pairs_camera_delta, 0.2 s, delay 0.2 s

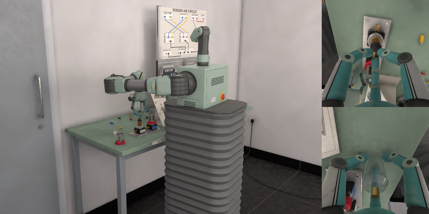R 64 130 2080, 1 97 23, 40 21 -89, 32, tips 0 -24 146, 21 12 146, -21 12 146. L -135 45 1956, 0 97 23, -99 -3 10, 11, tips 0 14 146, 12 -7 146, -11 -7 147. Base. Camera 632, 0 -97 -23

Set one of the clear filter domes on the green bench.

R: position x=-1 y=+1 z=-2 rotation rx=-0.1 ry=+0.0 rz=+0.0 grip=-15 thumb thumb_x=+0 thumb_y=+12 thumb_z=-5 index index_x=-13 index_y=-9 index_z=-7 middle middle_x=+14 middle_y=-8 middle_z=-6 | L: position x=-1 y=+1 z=-1 grip=+1 thumb thumb_x=+0 thumb_y=+0 thumb_z=+0 index index_x=+0 index_y=+0 index_z=+0 middle middle_x=+0 middle_y=+0 middle_z=+0 | base forward=+0 left=+0 turn_left=+0.0
